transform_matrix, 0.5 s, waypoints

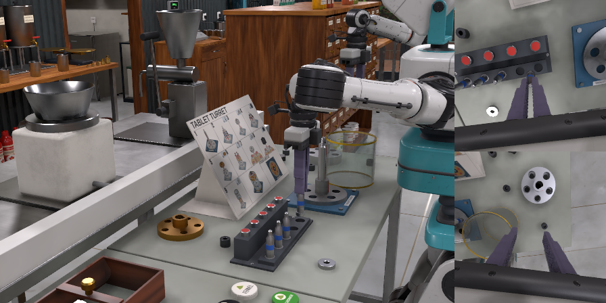R 358 -335 249, 0 0 -100, -26 -97 0, 54. L 347 221 118, 0 0 -100, -3 -100 0, 9. Base. Camera -76 1468 614, 43 -85 -29, -89 -45 -2
right matrix: 0.966 -0.259 -0.003 0.358 -0.259 -0.966 -0.003 -0.335 -0.002 0.003 -1.000 0.249; gripper: 0.054
left matrix: 0.999 -0.033 0.002 0.347 -0.033 -0.999 0.003 0.221 0.002 -0.003 -1.000 0.118; gripper: 0.009
base: 0.000 0.000 0.000

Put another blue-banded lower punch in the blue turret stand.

right matrix: 0.966 -0.259 -0.003 0.358 -0.259 -0.966 -0.002 -0.335 -0.002 0.003 -1.000 0.249
left matrix: 0.999 -0.034 0.001 0.307 -0.034 -0.999 -0.001 0.023 0.001 0.000 -1.000 0.126; gripper: 0.000
